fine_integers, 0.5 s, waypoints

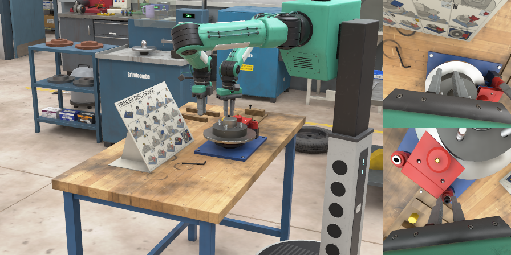R 431 93 110, 0 0 -100, 42 91 0, 19. L 430 301 166, 0 0 -100, 24 -97 0, 24. Base. Camera -921 2082 806, 59 -75 -30, -78 -62 0
43132,9288,10958,-6729,-30648,0,1945,42995,30137,16594,31138,3858,-49,2368,0,0,0

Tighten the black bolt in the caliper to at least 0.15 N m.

43129,9304,10801,2857,-31251,52,1945,42993,30185,16558,31146,3858,-46,2368,-32,-5,-2
